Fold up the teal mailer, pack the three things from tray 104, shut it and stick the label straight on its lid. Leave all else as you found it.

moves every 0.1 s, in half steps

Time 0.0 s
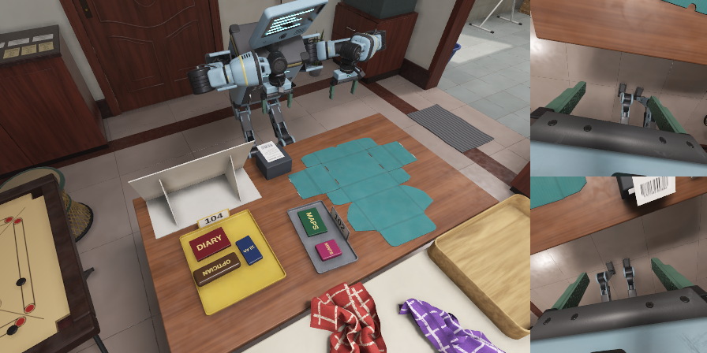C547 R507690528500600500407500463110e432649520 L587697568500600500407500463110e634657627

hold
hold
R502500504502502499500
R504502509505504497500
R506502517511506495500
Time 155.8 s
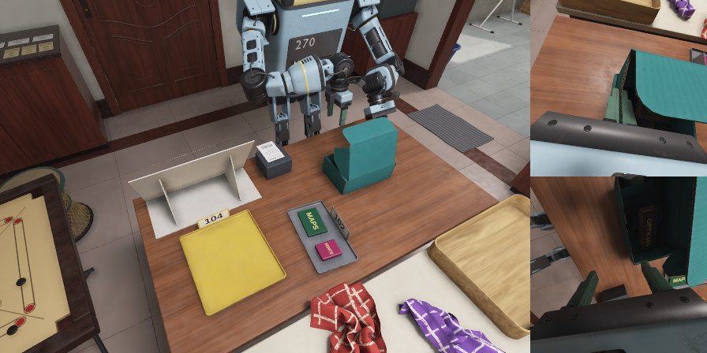C547 R565678491504599490538489408076e487639492 L614687477524574437407500464002e641667575

R517546485497500499500 L519484484525524505500
R529570477 L520486486522528504500
R534574470496500497500 L521488485520530504500
R537564462 L521490485518530504500
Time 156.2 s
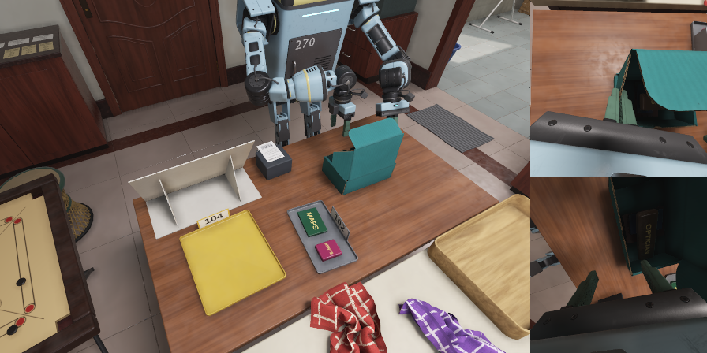C547 R570691486505599489538488408076e490644494 L618684474509585448401501484002e645660570

R536550455497500499500 L521492485518532504500
R537538453 L517494489513526504500
R535530454 L508496494506514504500
R529524463
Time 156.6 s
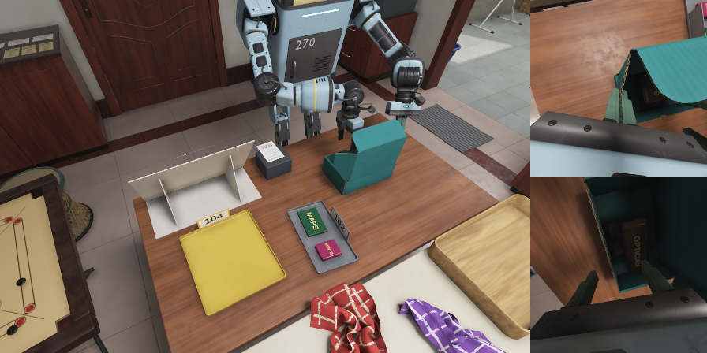C547 R577700477505599488538487409076e498645496 L622683472497590456400498503002e647654567

R516514479
R506506490
hold
hold
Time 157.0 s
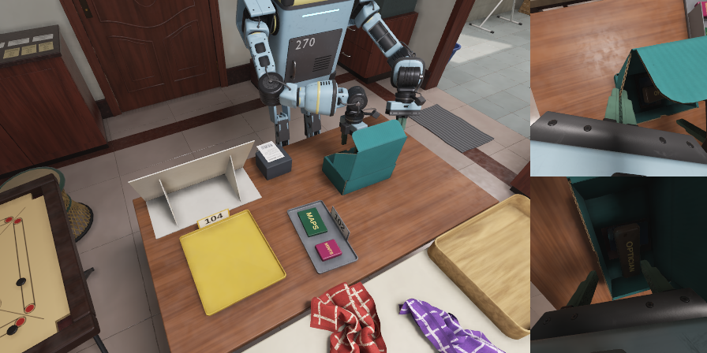C547 R580702474505599487538486409076e501645496 L622683472497590456400498503002e647654567

R500500500
hold
R500506491501498497496
R498518470505498488500
R496530455508500480500
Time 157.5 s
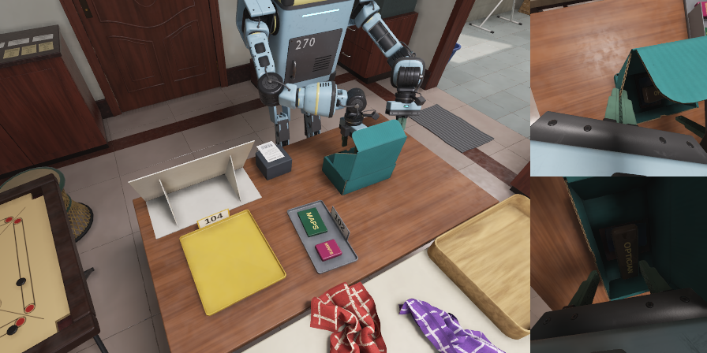C547 R580704471509599489539487409072e500646496 L622683472497590456400498503002e647654567

R497536454511502477500
R500542464510502475500
R503548479509504473500
R506550490509506478500
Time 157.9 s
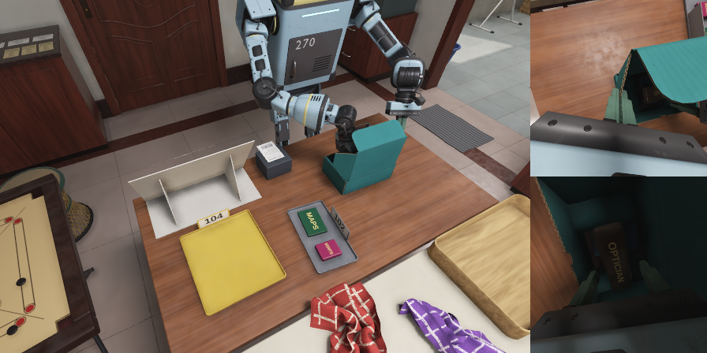C547 R580713463526596496535487407072e496652498 L622683472497590456400498503002e647655567

R510544497504504487500
R512536501
R511532504
R508526503500500500500
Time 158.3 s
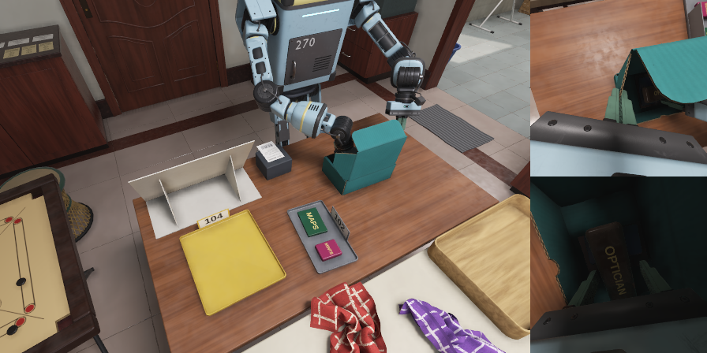C547 R582721463532595498532487406072e497656501 L622683472497590456400498503002e647655567

R505520502
R503510501
R500504500
hold
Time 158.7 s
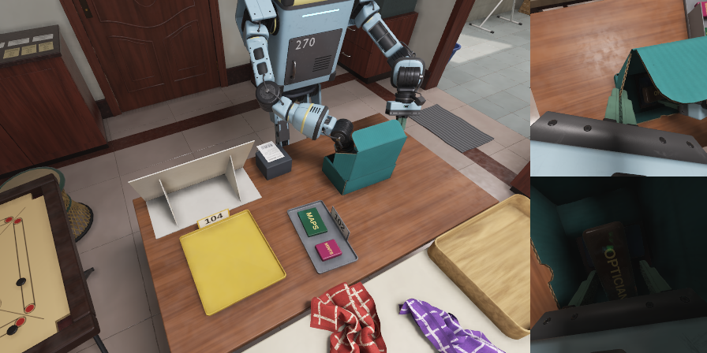C547 R582724463532595498532487406072e499657502 L622683472497590456400498503002e647654567

hold
hold
R500500500500500500477
hold
hold
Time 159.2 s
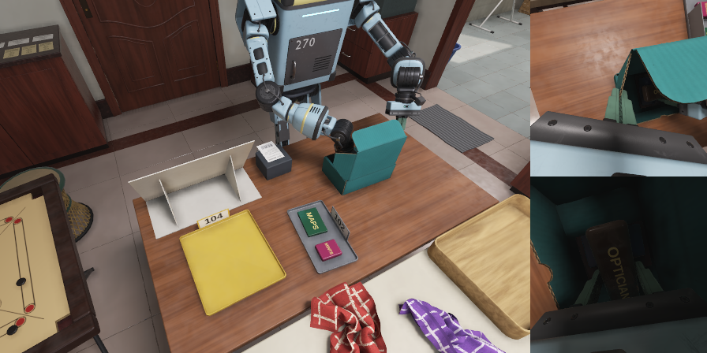C547 R582724463532595498532487406057e499657502 L622683472497590456400498503002e647655567

hold
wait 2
R503496501498500505500
R507486505495498516500e522478491
R515482508491496522500
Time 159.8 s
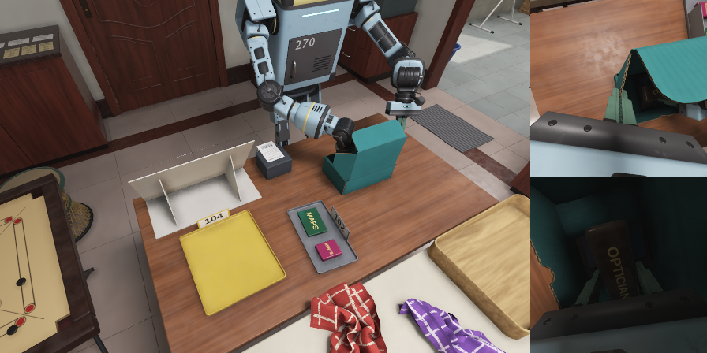C547 R583723464527596497533487407057e501655501 L622683472497590456400498503002e647655567

R521484510490496525500
R526488512490498525500
R529490513491498522500
R529496513493498517500
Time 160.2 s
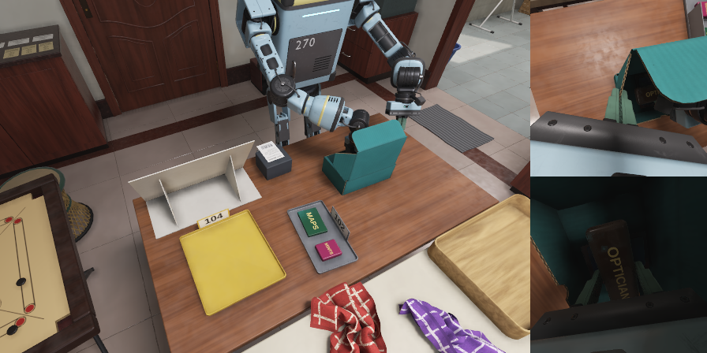C547 R588720466510599490538487408057e514650502 L622683472497590456400498503002e647655567

R524502513496498511500
R518506509
R508512503
R503512501
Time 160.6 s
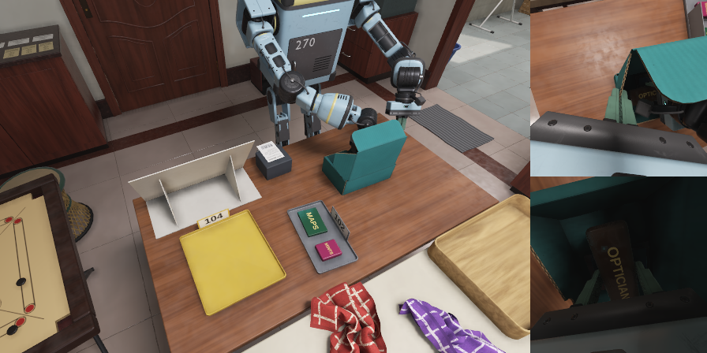C547 R592721468505599488539487409057e521649505 L622683472497590456400498503002e647655567

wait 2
R500500500
hold
R500502500
R500504500
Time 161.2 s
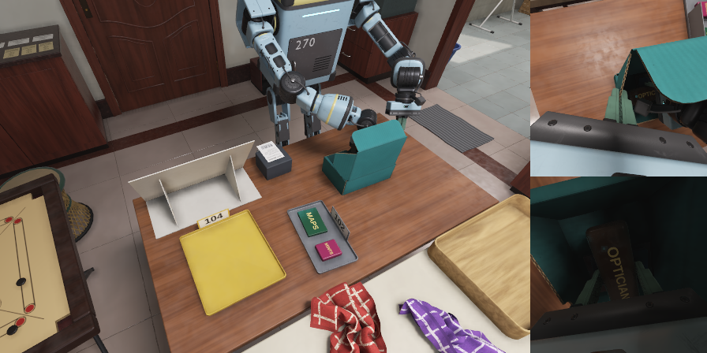C547 R592722468505599488539487409057e521649505 L622683472497590456400498503002e647655567

R500506500
hold
hold
R500500500500500500500
hold
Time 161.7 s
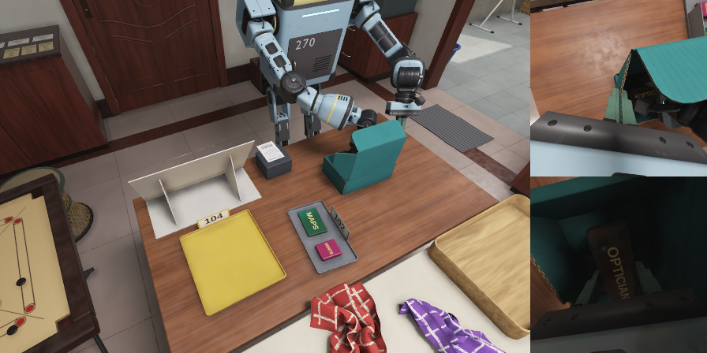C547 R592722468505599489539488409057e521649506 L622683472497590456400498503002e647655567

hold
hold
R500500500500500500513
hold
hold
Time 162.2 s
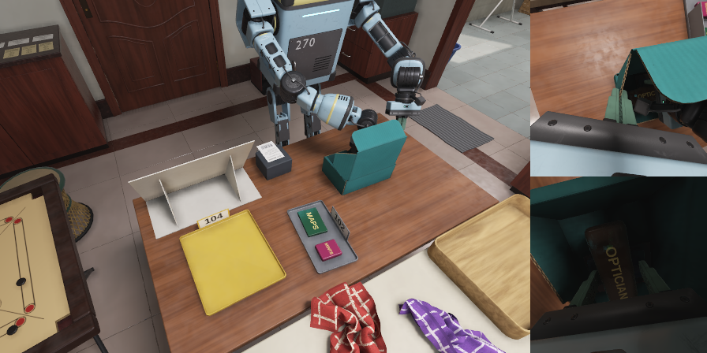C547 R592722468505599489539488409070e521649506 L622683472497590456400498503002e647655567

hold
R500492500
R498468501497500499500
R492440502
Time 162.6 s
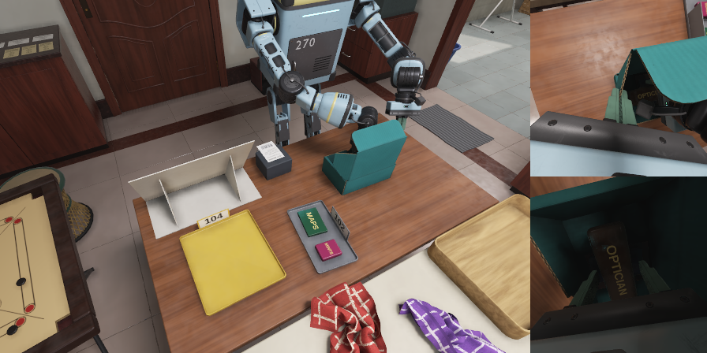C547 R592717468505599488539487409070e520649504 L622683472497590456400498503002e647655567

R479428508
R465428515500502500500
R447434520501506497500
R431438519502514495500
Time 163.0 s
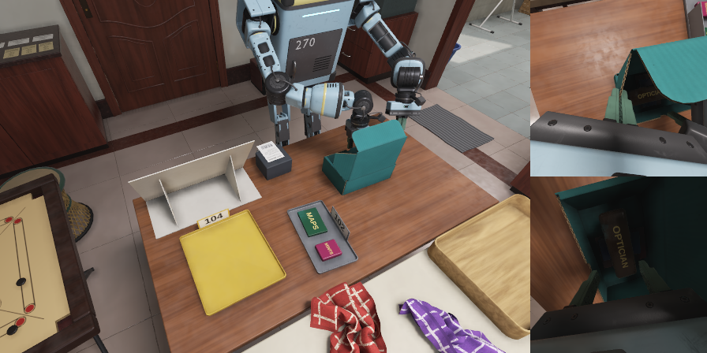C547 R583703471506599487536486408070e507646498 L622683472497590456400498503002e647655567

R428442507501530488500
R430446495501542484500e410492485
R434448488500546482500
R439448486500546482500
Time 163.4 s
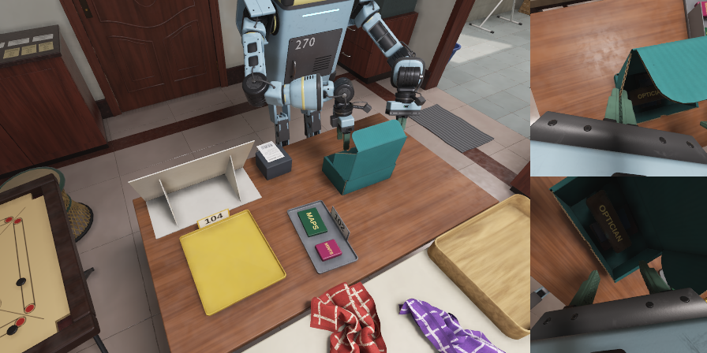C547 R569690470514598484505483402070e488644494 L622683472497590456400498503002e647654567

R441452485502546481500
R445454480502546481500
R457456472501544479500
R471460461502542477500
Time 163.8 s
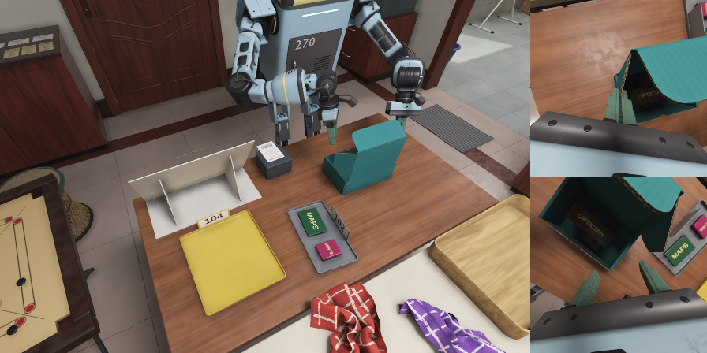C547 R559681465522595478470485406070e474644495 L622683472497590456400498503002e647654567

R486466449503542474500
R496468442504540471500
R501470439504538471500
R503476447504532476500
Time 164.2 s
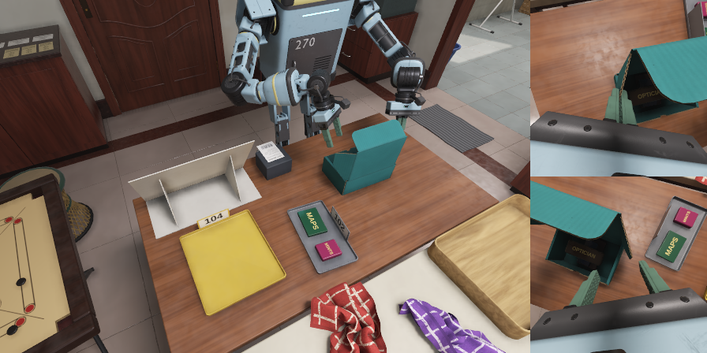C547 R558674452534590473442497418070e470644495 L622683472497590456400498503002e647654567

R504486467502520486500
R503494487499508494500
R501498497
hold
hold
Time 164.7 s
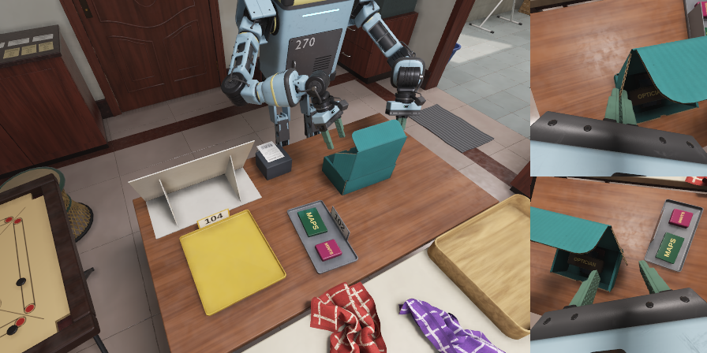C547 R558673450537588471437500422070e470645496 L622683472497590456400498503002e647654567

R509518491500500500464
R519536484
R521544483
R517540485
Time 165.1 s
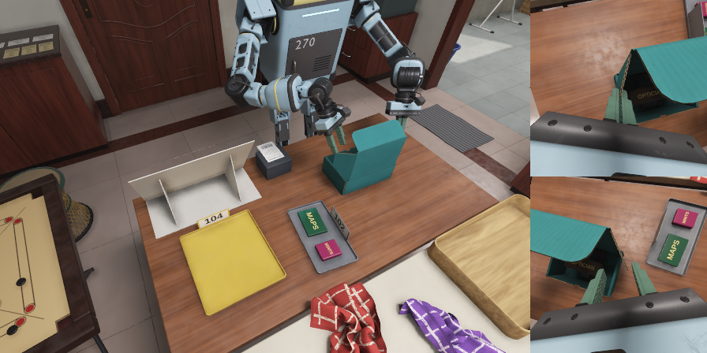C547 R561679447536588471437500422039e473647496 L622683472497590456400498503002e647654567

R516540487
R516538487
R510522493
R503506496
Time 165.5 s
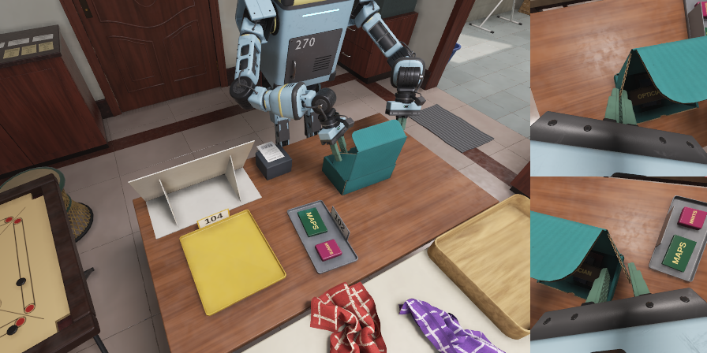C547 R564686445536588471437500422034e477649497 L622683472497590456400498503002e647654567

hold
hold
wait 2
R500500500500500500466
hold
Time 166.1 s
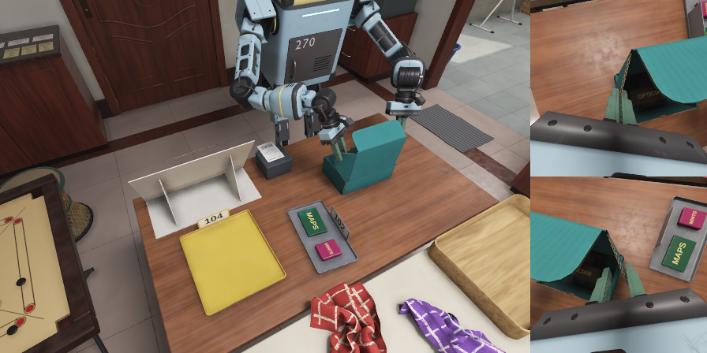C547 R564686444536588471437500422019e477649497 L622683472497590456400498503002e647654567

hold
hold
hold
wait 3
R502500504497510499500 L495500498496492497500
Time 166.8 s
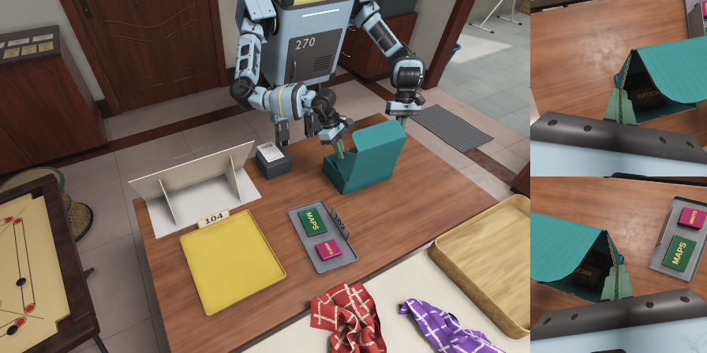C547 R564686444537588471437500422002e477649497 L622683472497590456400498503002e647654567

R507500510497524499500 L485502496493478495500
R510500515499534498500 L477502498491466496500
R513500516500538500500e522506500 L475502499489462496500
R514502515499538498500e525506501 L476504501489460496500
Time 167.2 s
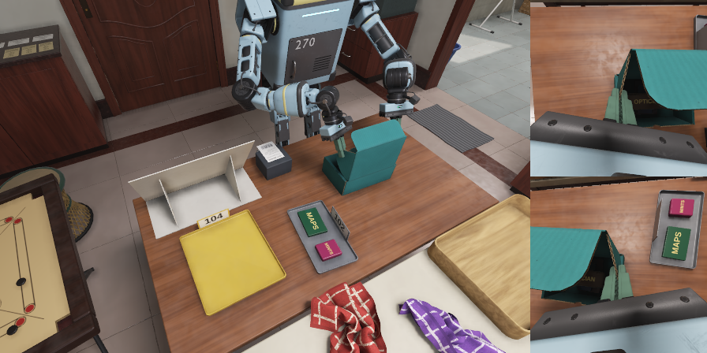C547 R565686447529587461421499439002e479651497 L618683471510587453402501480002e642657566

R514502515496536496500 L477506503487460497500
R513504518495536494500 L476508505483464497500
R513504518495536494500 L477512512478470496500
R510508520488530490500 L479520517471478492500
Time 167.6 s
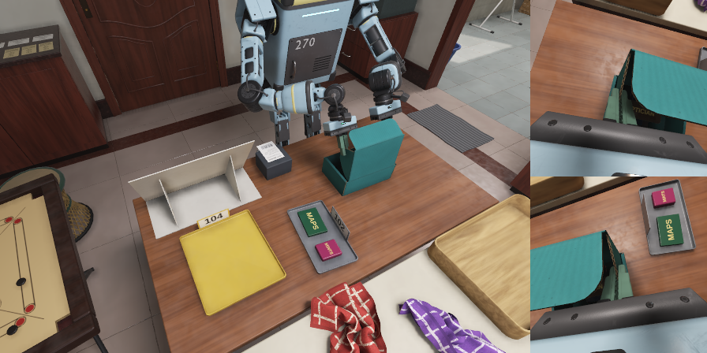C547 R568687450520584449407500463002e484655499 L614684472526581448411499454002e636662566

R504514525479522486500 L483528524465486488500
R496522529472514485500 L483534529462494486500
R496526527473512487500 L483538529462500483500
R496528522473510487500 L485542528465504484500e512538555
